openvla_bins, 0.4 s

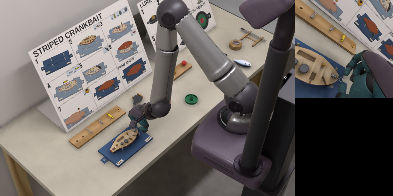R -33 117 1815, 5 68 73, -65 -54 54, 8, tips 18 30 106, 18 63 107, 7 43 73, -10 40 65, -22 40 59. Base. Camera 1408, 1 -70 -71

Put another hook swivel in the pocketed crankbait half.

128 120 120 128 128 128 22 128 128 128 128 128 128 128 128 128 128 128 129 128 128 128 128 128 128
